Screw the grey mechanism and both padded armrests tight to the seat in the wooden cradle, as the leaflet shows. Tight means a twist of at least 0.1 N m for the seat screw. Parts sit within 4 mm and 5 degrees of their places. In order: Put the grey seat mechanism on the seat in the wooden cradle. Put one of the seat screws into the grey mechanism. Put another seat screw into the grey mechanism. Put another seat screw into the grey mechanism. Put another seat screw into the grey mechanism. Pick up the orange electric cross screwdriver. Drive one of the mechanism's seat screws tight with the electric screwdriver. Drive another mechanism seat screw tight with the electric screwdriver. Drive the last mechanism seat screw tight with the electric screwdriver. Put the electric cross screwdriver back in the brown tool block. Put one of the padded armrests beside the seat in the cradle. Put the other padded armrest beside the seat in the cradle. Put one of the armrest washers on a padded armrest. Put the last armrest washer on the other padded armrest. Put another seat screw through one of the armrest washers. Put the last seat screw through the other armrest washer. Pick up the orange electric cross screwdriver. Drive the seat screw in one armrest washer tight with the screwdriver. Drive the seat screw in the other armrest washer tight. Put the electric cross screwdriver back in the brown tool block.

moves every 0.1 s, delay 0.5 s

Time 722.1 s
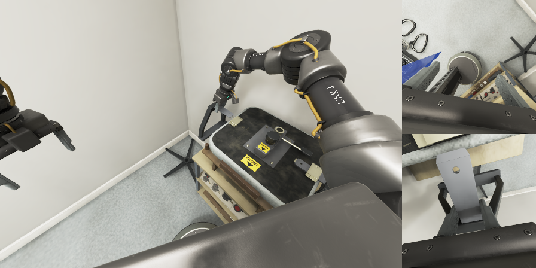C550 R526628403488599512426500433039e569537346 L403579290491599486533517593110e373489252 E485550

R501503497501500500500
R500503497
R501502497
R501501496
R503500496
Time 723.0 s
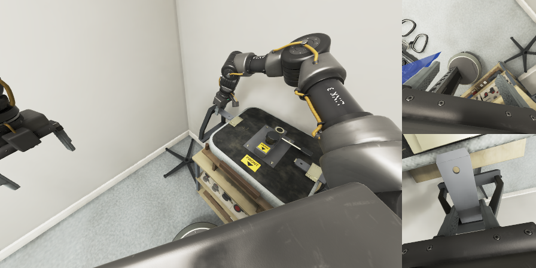C550 R527631402489599513426500433039e570539347 L403579290491599486533517593110e373489252 E485550

R503497495
R504497495
R504497495
R504497495
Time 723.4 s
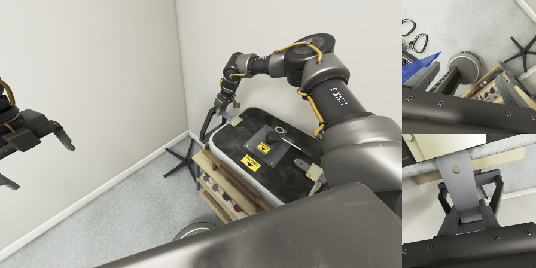C550 R528632400489599513426501433039e572539346 L403579290491599486533517593110e373489252 E485550

hold
hold
hold
R505496493
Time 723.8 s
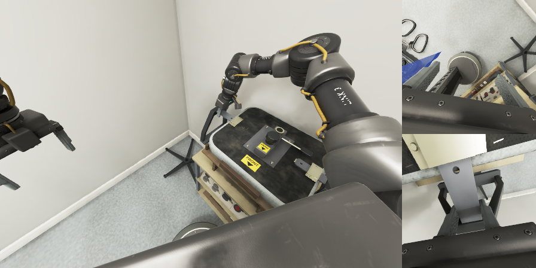C550 R530632398489598513426501433039e575539346 L403579290491599486533517593110e373489252 E485550

R510496488
R515496483500500500500
R515496483
R514496484
R511497486499499499510e511493496
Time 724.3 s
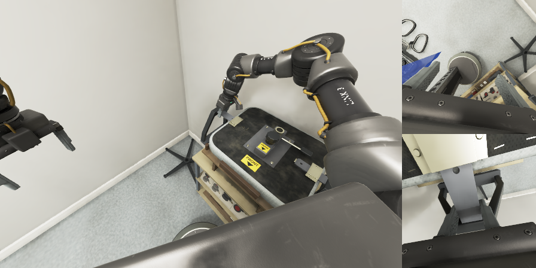C550 R530632397488598513426500433039e577538345 L403579290491599486533517593110e373489252 E485550

R506497491
hold
hold
hold
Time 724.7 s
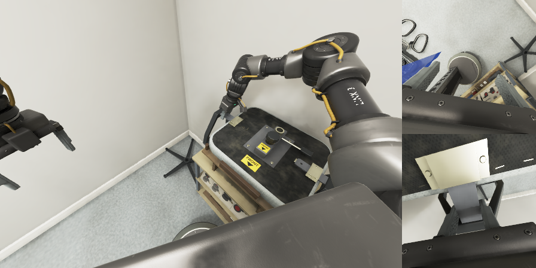C550 R535632393488598514426501432039e584538344 L403579290491599486533517593110e373489252 E485550

hold
hold
hold
hold
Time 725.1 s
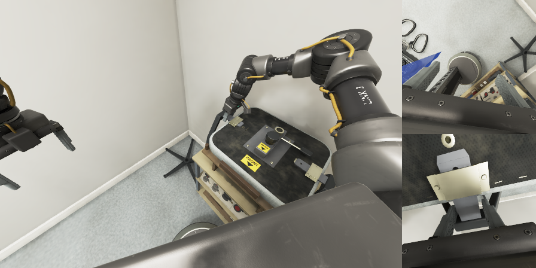C550 R538631389489599513427501432049e587536343 L403579290491599486533516593110e373489252 E485550

R500491500
R500483501
R497479503499501499500
R494483506498501498500
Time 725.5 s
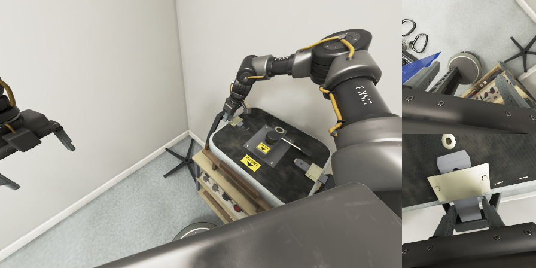C550 R538631389489599513427501432049e587536343 L403579290491599486533517593110e373489252 E485550

R487490514496500497500
R482496521495500495500
R478500525494500494500
R478502524493501494500
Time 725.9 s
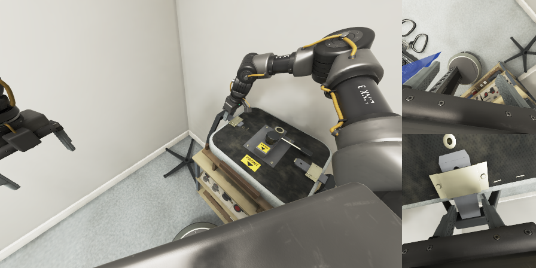C550 R538628390489599513427501432049e588534343 L403579290491599486533516593110e373489252 E485550

R481503521494501495500
R485506515496500496500
R492512509499500498500
R498517503
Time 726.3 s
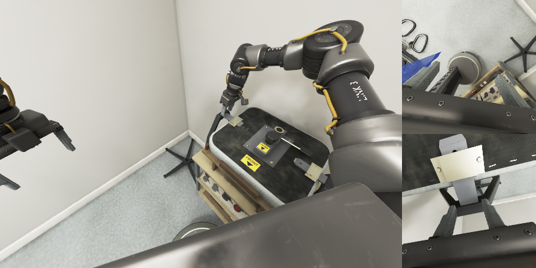C550 R534624395493599508426500432049e577533345 L403579290491599486533516593110e373489253 E485550

R504516498
R506510495
R507504493
R507501492
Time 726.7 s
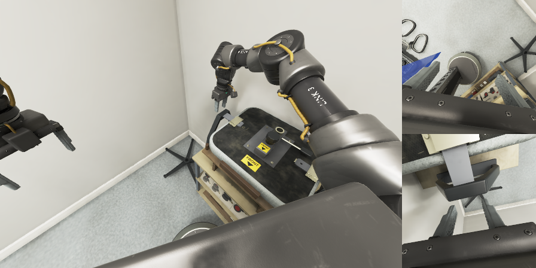C550 R527625402500600500426500433049e553539347 L403579290491599486533516593110e373489252 E485550

R507499492
R508500491
R509500490
R509499489
